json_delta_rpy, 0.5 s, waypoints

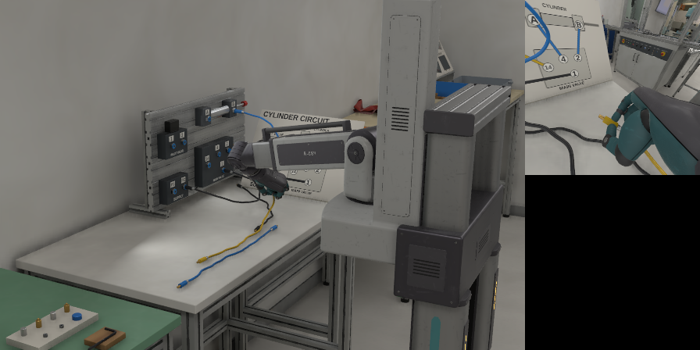R 512 -334 59, 25 -42 -87, -86 -52 0, 0, tips 18 37 104, 19 57 103, 7 33 70, -8 28 63, -17 31 56. Base. Camera -565 1846 809, 44 -86 -27, -89 -46 0

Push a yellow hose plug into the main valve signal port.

{"arm": {"position": {"x": 50.4, "y": -7.8, "z": 3.5}, "rotation": {"roll": -3.6, "pitch": -2.3, "yaw": 21.7}, "thumb": {"thumb_x": 1.9, "thumb_y": 18.0, "thumb_z": -13.0}, "index": {"index_x": 3.9, "index_y": -16.1, "index_z": -12.1}, "middle": {"middle_x": 0.0, "middle_y": 0.2, "middle_z": 0.0}, "ring": {"ring_x": -0.2, "ring_y": 0.1, "ring_z": -0.5}, "little": {"little_x": 0.1, "little_y": 0.1, "little_z": 0.3}}, "base": {"forward": 0.0, "left": 0.2, "turn_left": 0.0}}
